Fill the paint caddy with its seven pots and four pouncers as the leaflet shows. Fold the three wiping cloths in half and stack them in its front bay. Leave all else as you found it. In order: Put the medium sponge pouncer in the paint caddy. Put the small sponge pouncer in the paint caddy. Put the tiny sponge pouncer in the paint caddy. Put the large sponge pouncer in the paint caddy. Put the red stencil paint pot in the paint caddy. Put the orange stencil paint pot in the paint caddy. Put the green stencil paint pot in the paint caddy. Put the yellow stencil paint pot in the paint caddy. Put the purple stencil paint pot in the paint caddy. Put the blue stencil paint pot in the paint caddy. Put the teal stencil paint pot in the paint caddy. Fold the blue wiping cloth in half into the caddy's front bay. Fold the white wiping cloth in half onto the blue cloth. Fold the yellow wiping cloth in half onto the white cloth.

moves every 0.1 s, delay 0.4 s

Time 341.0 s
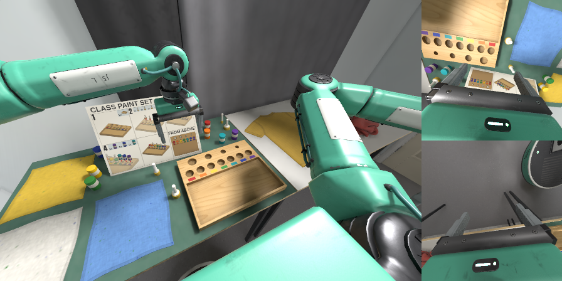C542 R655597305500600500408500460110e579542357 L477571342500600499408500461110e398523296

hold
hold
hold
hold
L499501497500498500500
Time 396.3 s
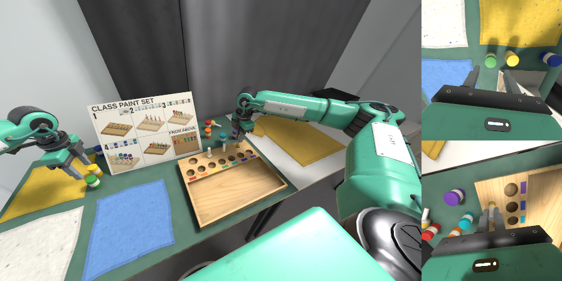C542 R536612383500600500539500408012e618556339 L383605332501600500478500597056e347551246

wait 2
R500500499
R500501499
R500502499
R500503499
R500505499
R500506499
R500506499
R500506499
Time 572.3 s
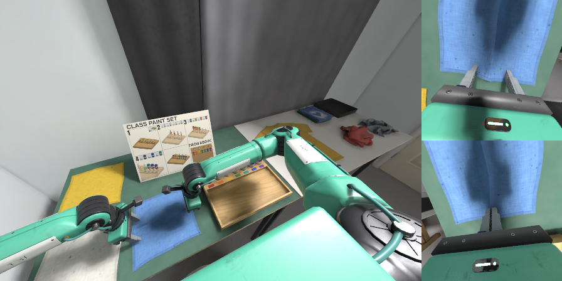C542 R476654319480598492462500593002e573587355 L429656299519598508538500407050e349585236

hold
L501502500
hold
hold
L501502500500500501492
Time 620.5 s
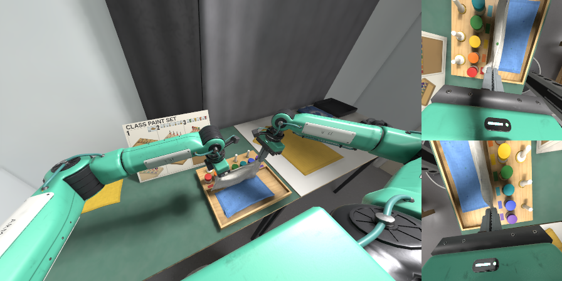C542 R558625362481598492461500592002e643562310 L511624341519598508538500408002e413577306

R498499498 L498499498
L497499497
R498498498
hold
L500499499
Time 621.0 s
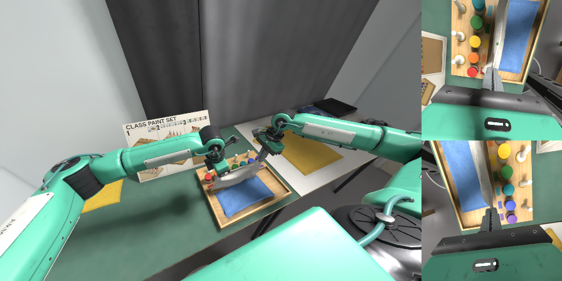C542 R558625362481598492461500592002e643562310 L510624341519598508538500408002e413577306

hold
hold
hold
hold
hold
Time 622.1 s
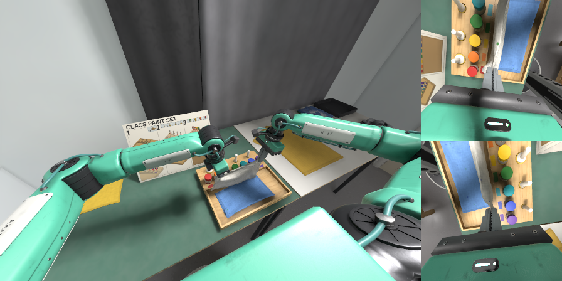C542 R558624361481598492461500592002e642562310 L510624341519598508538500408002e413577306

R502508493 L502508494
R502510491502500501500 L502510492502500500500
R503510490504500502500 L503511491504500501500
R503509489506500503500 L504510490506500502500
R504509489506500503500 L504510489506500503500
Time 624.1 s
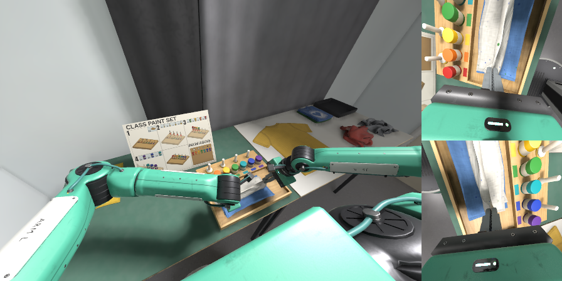C542 R564643345469592522464467587002e651547290 L517643325508592538537532413002e421584306

R503508489508500503500 L504508489508500503500
R503506489506500503500 L504507489506500502500
R502505490504500502500 L503506490504500502500
R502504492 L502504492
R501502495501500500500 L501502495501500501500
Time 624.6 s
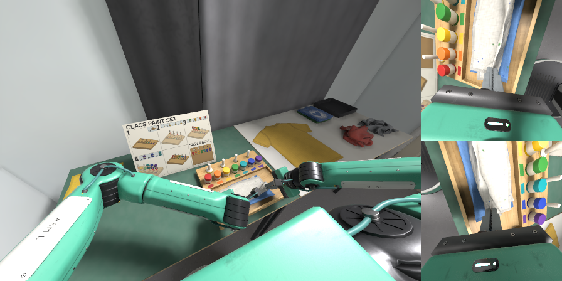C542 R567648340464587534466454582002e652544285 L519648320502587550534546418002e428586307

R500500497501500500500 L500500497501500500500
hold
L499499499
hold
hold
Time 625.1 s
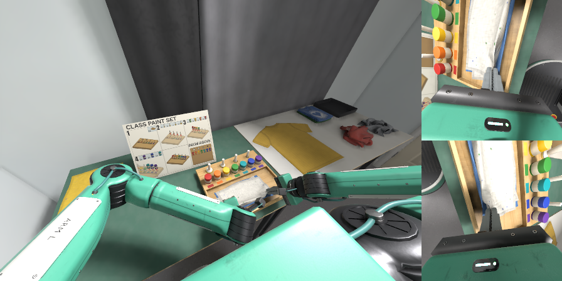C542 R568650337462585537467450580002e652544283 L521650317501585553533550420002e431587307

hold
R500499499500500500510 L500499499500499500510
R500499499500500500507 L500499499500499500507
R500498499
L499498498
hold
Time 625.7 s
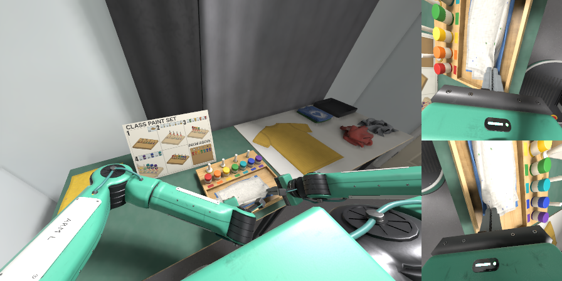C542 R568650337462585537467450580012e652544283 L521650317501585553534550420012e431587307

L499499499
R499499499500500500505 L500499499500501500506
hold
L499498499501500500500
L499499499
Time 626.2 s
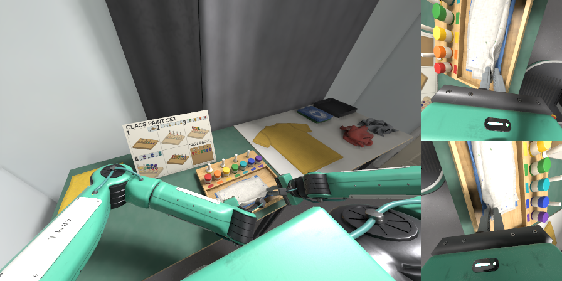C542 R568650337462585537467450580008e652544283 L521650317500585553534550420009e431587307

hold
hold
hold
hold
hold
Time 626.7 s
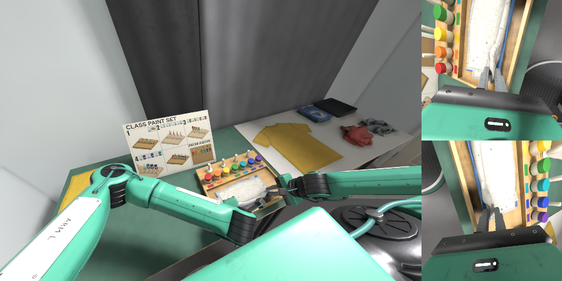C542 R568650337462585537467450580013e652544283 L521650317501584554534550420015e431587307

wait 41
R499498498
L500498499
R500497497 L500496498
R501494496 L501494496
R501491495 L501492494
R501489493 L502490493
R502488492 L502488493
R503487492 L502487493
R501487495500500500503 L501487494498500500503
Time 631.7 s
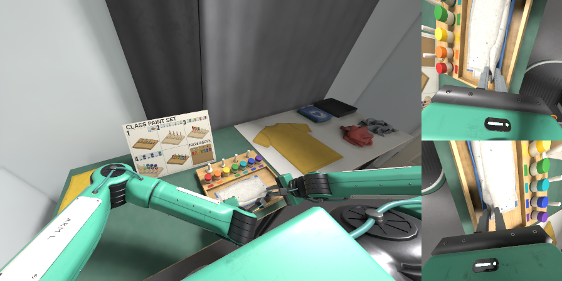C542 R568648336462585537467450580013e653542281 L521648316501584554534550420015e432586307

R500488498497500499500 L500487498496500499500
R499486502494500497505 L498485502494500497505
R498482504491500496500 L497482504492500496500
R497478504490500495505 L497478504490500496505
R497477503490500495500 L497477503489500496500
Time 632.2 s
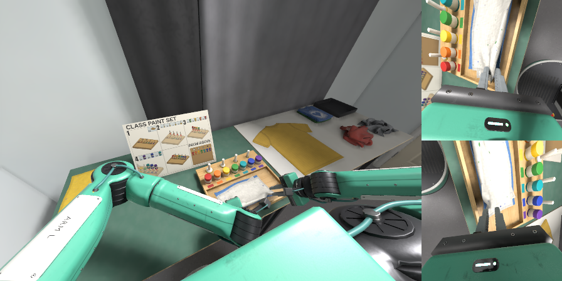C542 R569642334462585536467451580016e652536277 L522642314501585552534549419018e432584308

R497479502490500496503 L498479503490500496503
R498484501492500497500 L498484502492500497500
R499490500495500498500 L499490501496500498500
L499495500
R499498499
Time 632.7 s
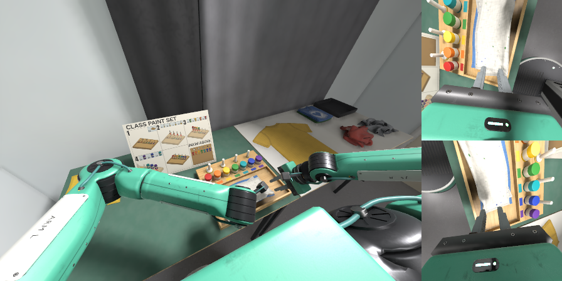C542 R568632336469593522464467587029e650530281 L521632316507593537537532413030e425582308

L500499498500500500500
hold
hold
hold
L499499499
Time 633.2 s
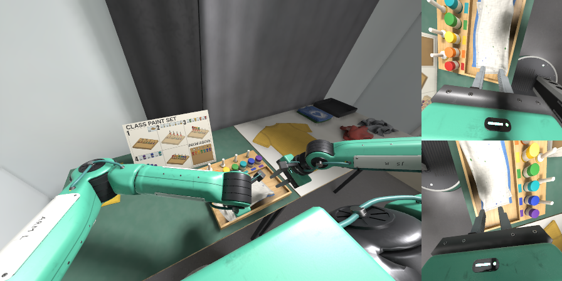C542 R568629336471594516463474589029e650530281 L521629316509594532537526411030e424582308

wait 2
R499500501499500500500 L498500500499500500497
R498500503498500499493 L496501501498500499491
R496501508497500499500 L494503503496500498500
R494503513496500498492 L491505505494500497491
R492505516494500497500 L489507507492500497500
R492506518493500497494 L488509508492500497496
R492508518493500497500 L487511506493500497500
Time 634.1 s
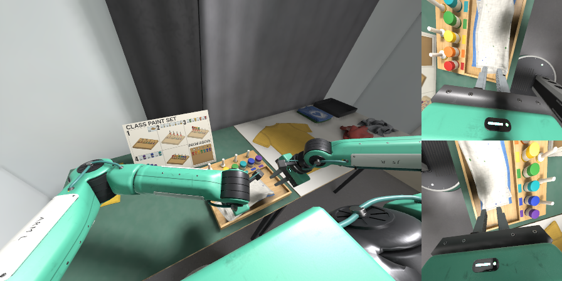C542 R567629338472595513463477590022e650533284 L520629317511595529538523410021e422582307

R492510517493500497500 L488512505494500497500
R492513515494500497500 L488513504494500498500
R493515514495500497492 L490513503495500498494
R495516512495500498500 L490513502496500498500
R496513509496500498500 L492511501497500498500
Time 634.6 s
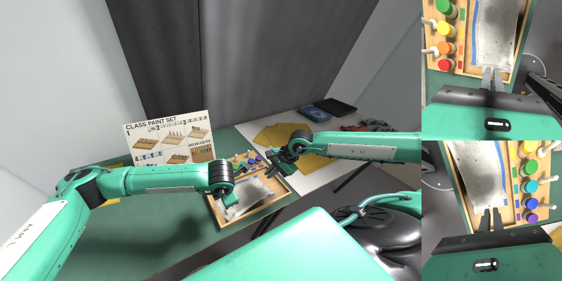C542 R563634348477597501462490592007e649549297 L514635321516597516539509408006e413587303

R497509505 L494508500498500499500
R498505503499500499500 L496505500
R499502500
L499500499500500500500
L500499499
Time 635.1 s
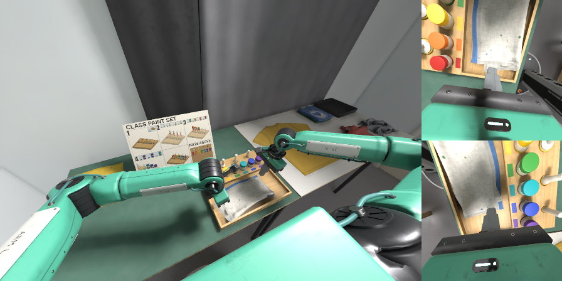C542 R561641353480598493461499592000e645562305 L509641322519598509539501408000e408591300

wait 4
R499500499 L499500499500500499500
R499501499 L499501499501500497500
R499504499 L499504499502500495500
R499506499 L498506499503500493500
R499508499 L498508499504500491500
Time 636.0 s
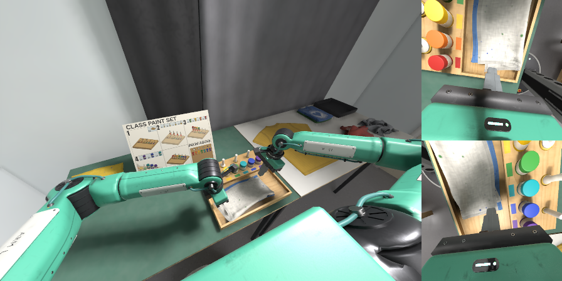C542 R561642354480598492461500592000e645563306 L509642323519598508539500408000e408592300

R499510499 L498510499505500488500
R498512499 L498512499506501486500
R498513499500500499500 L498513500506501485500
R499513499 L498512500504500490500
R500512499 L498512499502500495500
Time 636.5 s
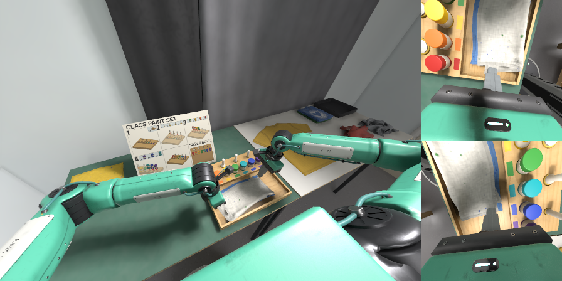C542 R561645354481598492461500592000e644565307 L509645323530594513539500408000e401598294

R500509499 L500511499
R500507499 L500509499
R499504499 L500505499
R499502499 L499503498
hold
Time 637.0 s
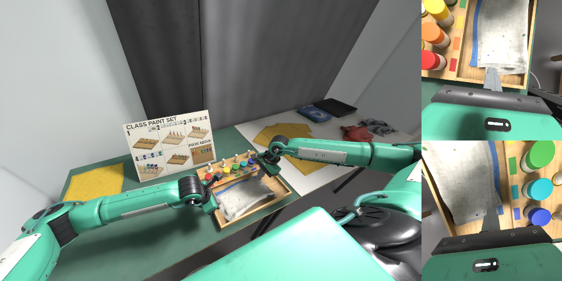C542 R561652354481598492461500592000e643568308 L508652323547587519538499408000e394606285

hold
hold
hold
hold
hold
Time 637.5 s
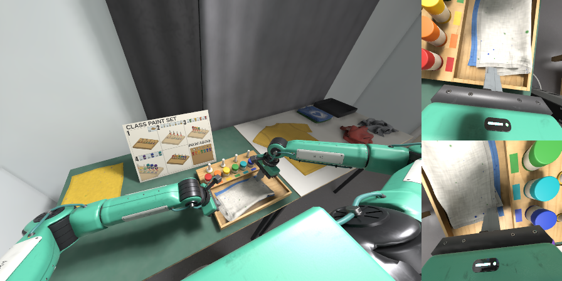C542 R560654354481598492461500592000e643569309 L508655323547586519538500408000e394607285

hold
L499500499
L499500500
L499500501
L499500502
L498500503
L498500504
L498500506
L498500506
L498500506
L499501505
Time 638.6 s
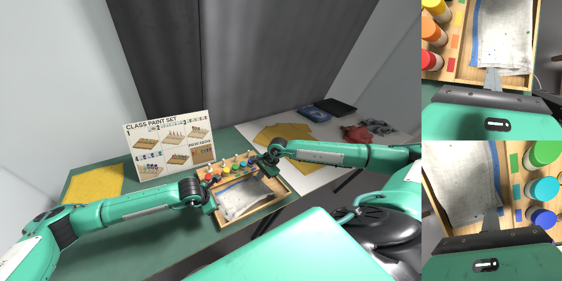C542 R560654355481598492461500592000e643569309 L508655325547586519538499407000e394607285

L499501506
L499500506
R500500499 L499501506
L499501506
L499500505
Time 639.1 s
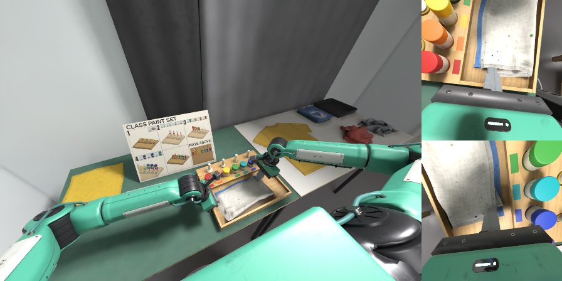C542 R560654355481598492461500592000e643569309 L507655328547586518538499407000e395606286

L499500504
L499501503
hold
hold
hold
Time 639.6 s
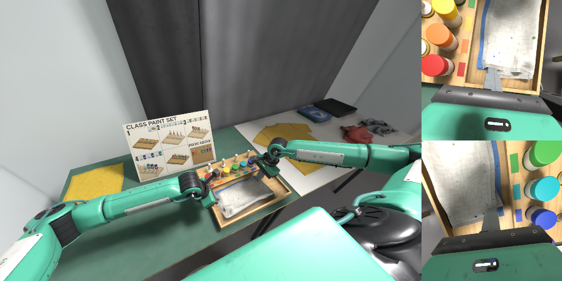C542 R560654355481598492461500592000e643569309 L507655330547586518538499407000e395606287

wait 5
R499499499 L499499501
R499497499 L499498501
R500495499 L499495500
R500492499 L499491499501499501500
R498490498500500501500 L499488499
R496489499 L501487500
R493490502503501502500 L505490503
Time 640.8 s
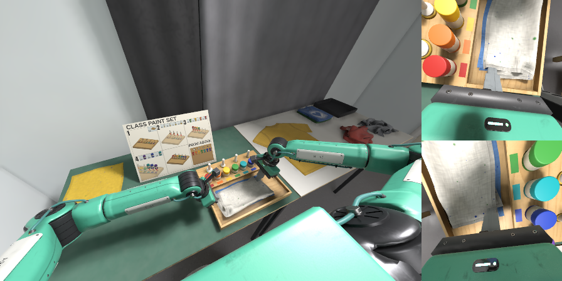C542 R560654354481598492461500592000e643568308 L507654331547587518538499408000e395605287

R490493504506501503500 L508494506
R489496504508500503500 L510497508
R487497504508500503500 L511498508
R487500504507500503500 L510499508
R489502503506500503500 L509500508
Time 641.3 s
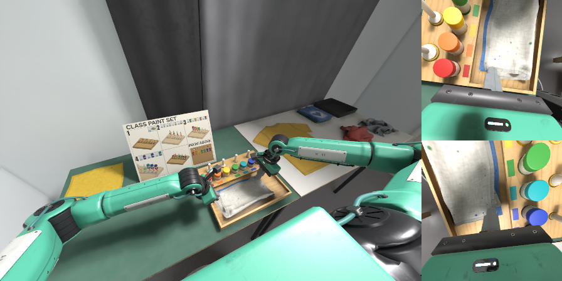C542 R559649355479598495462497593000e644567308 L508649332546587519539500408000e397603289

R492504501504500502500 L506503506
R496505500 L504504503
R498504499 L502504500
R499502499 L500503499
hold
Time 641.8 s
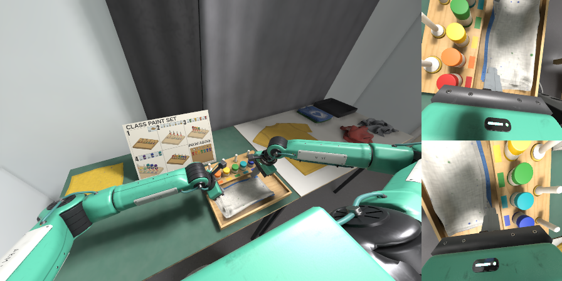C542 R553650358474596507463484591000e643568308 L513649337546587519539500408000e403603292

hold
hold
hold
hold
R500500499 L500500499
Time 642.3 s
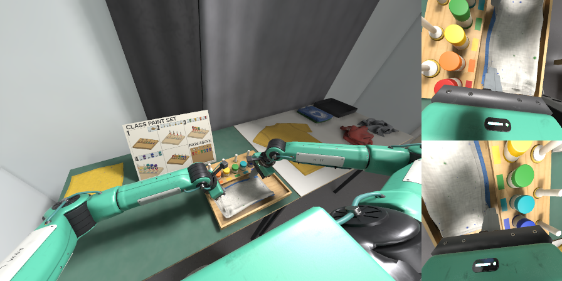C542 R552652358474596507463483591000e643569309 L514651337546587520539500408000e403604292

L500501499
R500502499 L500502498
R500503498 L499503498
R500504498 L499504498
R500504499 L500504499
R500503499 L500503499
hold
R500500499
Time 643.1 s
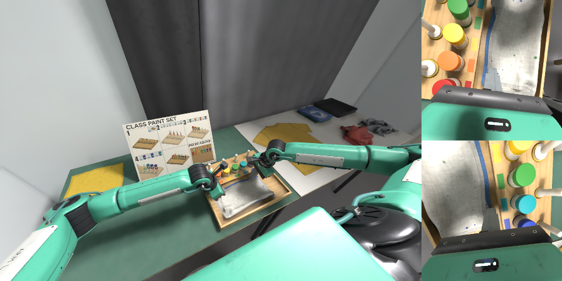C542 R552653358474596507463483591000e643570309 L514653337546587520539500408000e403604292

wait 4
R500501499
L500500499
L499500498
hold
L498500498
L497500498
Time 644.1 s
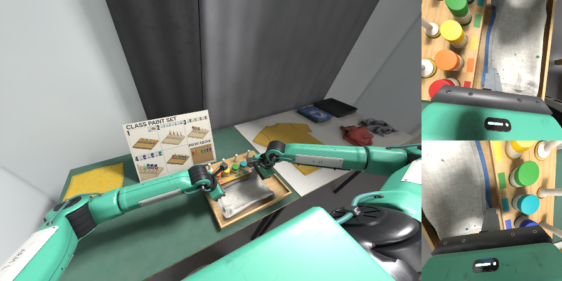C542 R552654358474596507463483591000e643570309 L514654338546587520539500408000e404605292

L495500497
L494500497
L494500497
L494500497
L494500496
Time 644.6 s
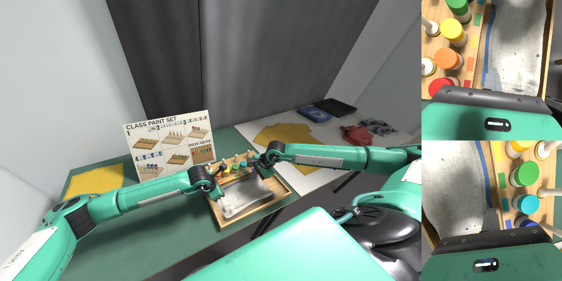C542 R552654358474596507463483591000e643570309 L513654337546587520539500408000e403605291

L494500496
L495500497
L496500498
L497500498
hold
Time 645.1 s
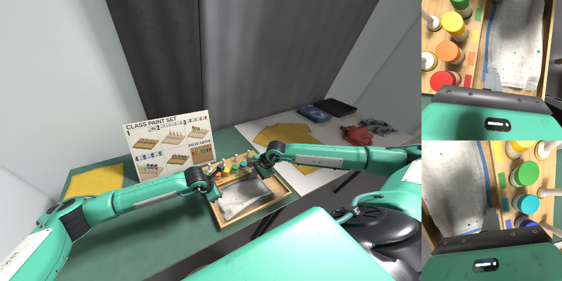C542 R552654358474596507463483591000e643570309 L511654336546587520539500408000e400605290

hold
L499500499
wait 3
R500500499
R500498499
R500495500
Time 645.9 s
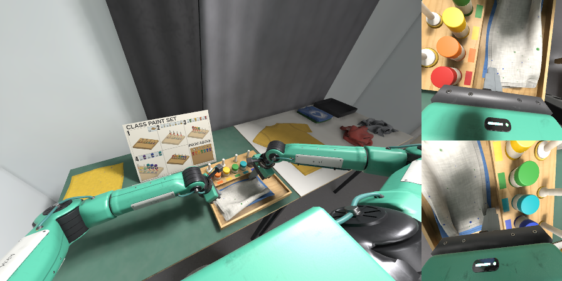C542 R552654358474596507463483591000e643570309 L510654335546587520539500408000e399605289

R500491500
R501488500 L499499499
R503486499500500499500 L499497499
R505486498497500498500 L499495499
R507487496494500497500 L500492498
R508487496493499496500 L500489498
R508488496493499496500 L500487498
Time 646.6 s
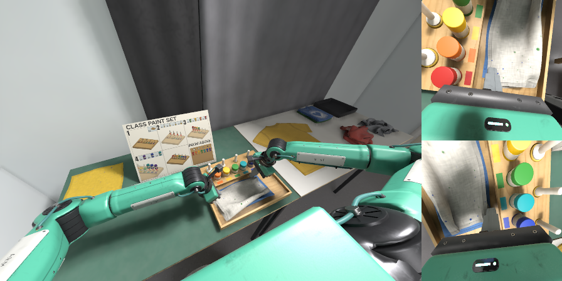C542 R553650358474596507463483591000e643568308 L509654335546587519539500408000e399605289

R507489496494500497500 L501486497499500503500
R506491496495500498500 L501486496498500505500
R504494497497500499500 L502487495498500506500
R502496498498500499500 L501488495498500506500
L501489495498500505500
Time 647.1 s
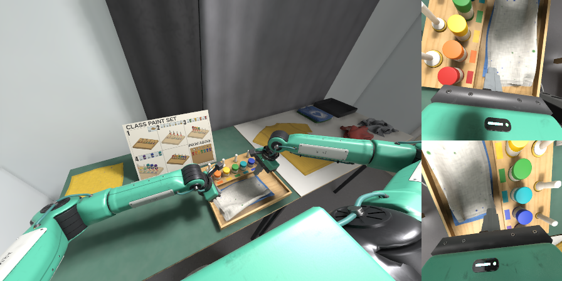C542 R557644357480598496461496592000e643567308 L510649335544588519539500408000e399602291

L500492496498500504500
L500494498
L500496498499500502500
hold
hold
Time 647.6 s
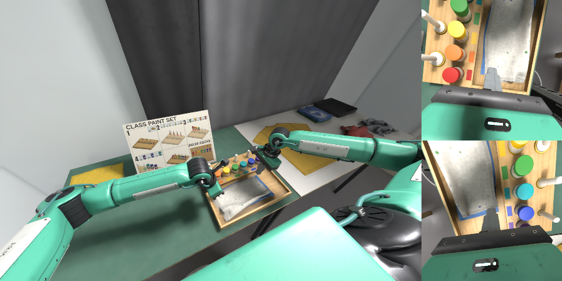C542 R558642356481598492461500592000e643566308 L510643333536592516539501408000e403596296

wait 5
R500499498
R500500497
R499501495
R499502493
R499503490
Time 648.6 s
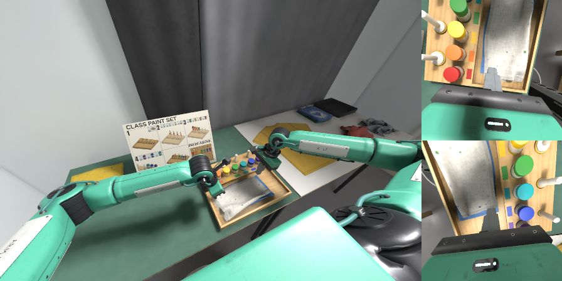C542 R558642356481598492461500592000e643566308 L510642333534593515539500408000e404595297

R500504488
R500505487
R500506487
R499506487
R499506486
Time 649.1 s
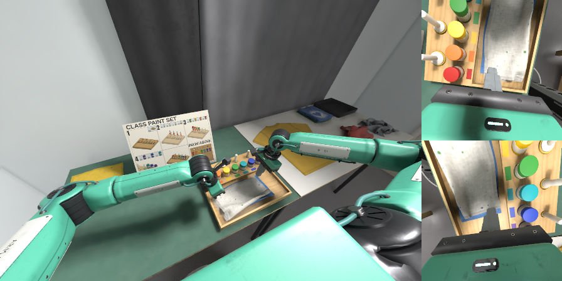C542 R558644353481598492461500592000e644565307 L510642333534593515539500408000e404595296

R499506486
R499505486
R499505486
R500505486
R502505486
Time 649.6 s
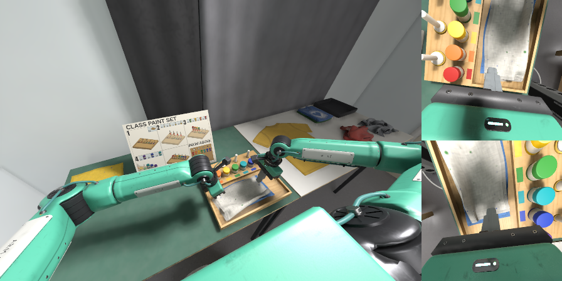C542 R558647347481598492461500592000e645564306 L510642333534593515539500408000e404595297

R503504486
R504504486
R505503486
R504503487
R503503488
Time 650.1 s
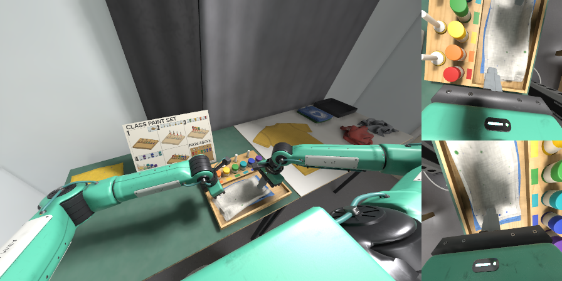C542 R559651340481598492461500592000e646561304 L510642333534593515539500408000e404595297

R503503490
R503502492
R502501494
hold
R500499498
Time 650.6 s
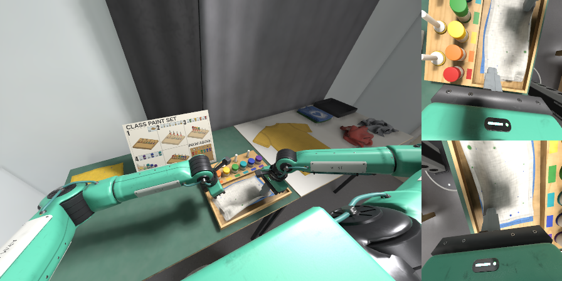C542 R561653334481598492461500592000e647557302 L510642333534593515539500408000e404595297

hold
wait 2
R500497498
R500495498
R500491498
R500488499
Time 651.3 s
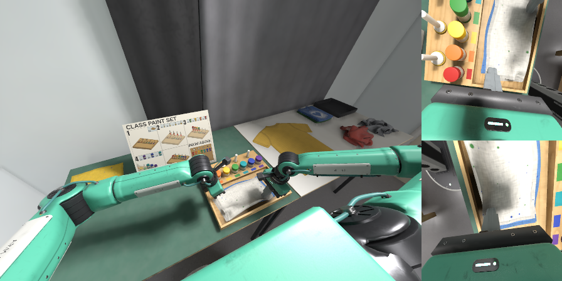C542 R562653332481598492461500592000e647557302 L510642333534593515539500408000e404595297

R501484500
R502482501
R502481503
R503482505
R503482506
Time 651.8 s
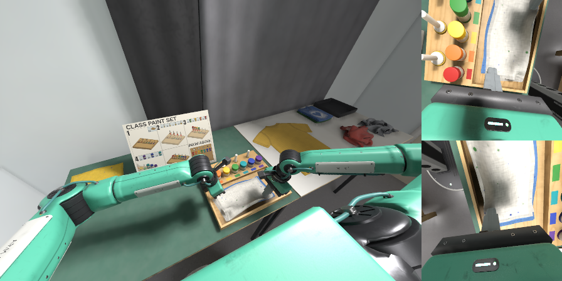C542 R562649332481598492461500592000e648553300 L510642333534593515539500408000e404595297

R503483507
R502485505
R501487504
R501490502
R501494501
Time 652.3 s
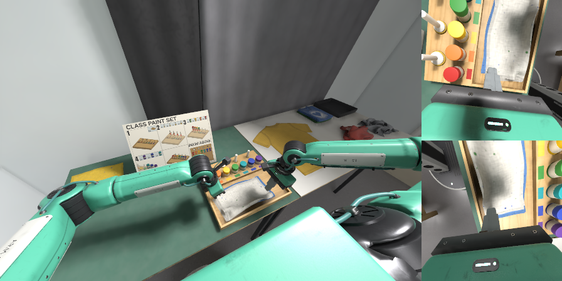C542 R564640336481598492461500592000e648548297 L510642333534593515539500408000e404595297

hold
R500498499
hold
hold
hold
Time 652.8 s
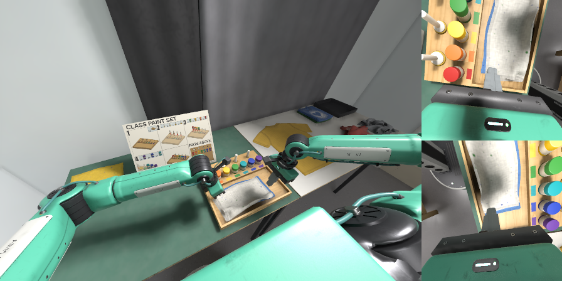C542 R565636337481598492461500592000e649547296 L510642333534593515539500408000e404595297

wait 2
L498496499
L497492498499500501510
L494485497499500504507
R499499499 L491478496498500506505
R498500499 L485471495497500507500
R497500499 L478468493496500508509
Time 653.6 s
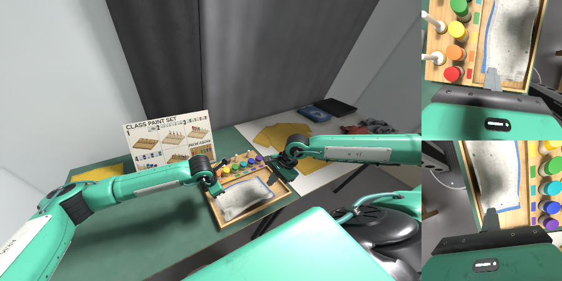C542 R565636337481598492461500592000e649546296 L510641333533593514539500408004e403595297

R495500498 L468471492497500507500
R493501498 L460478490498500505504
R490502498 L455487490499500503500
R488503498 L454494490499500501504
R486505498 L452498490
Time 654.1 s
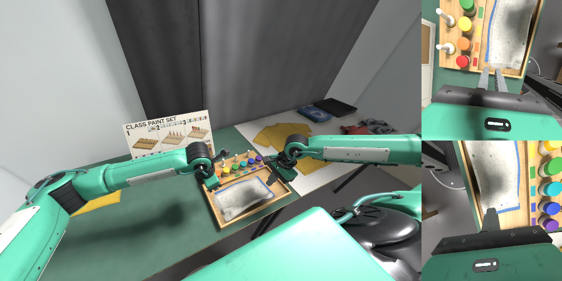C542 R564636337481598492461500592000e648548297 L500627330522597510539500408014e400583299

R485505498 L453499490500500500504
R484505498 L453499490
R484505498 L453498490500501501505
R484505498 L453498491
R484505498 L452498491500500500504
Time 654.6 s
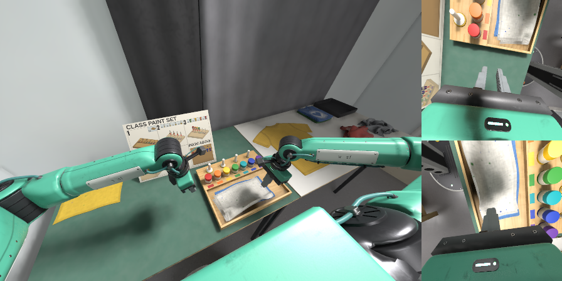C542 R558638337481598492461500592000e647555302 L477624326520598509539500408026e380580288

R485505498 L453499490
R484505498 L453498490500500501504e471492463
R485505498500500500500 L453498490e474491463
R485506497e491516512 L453498491500500501504e476492462
R486507495 L455499490e479494462
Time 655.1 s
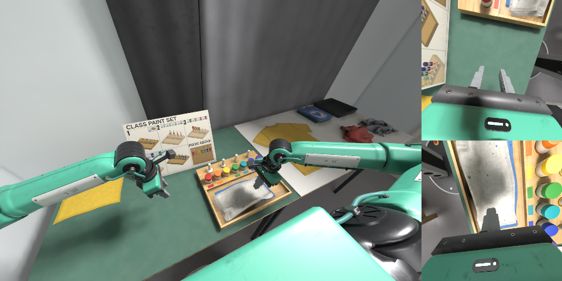C542 R550642337481598492461500592000e644566307 L452623321520598509538500408035e362578269

R487508494 L458499491
R490510492 L465499492
R494511490 L473499494500500500503
R497511488 L482498496
R498510487 L489499498
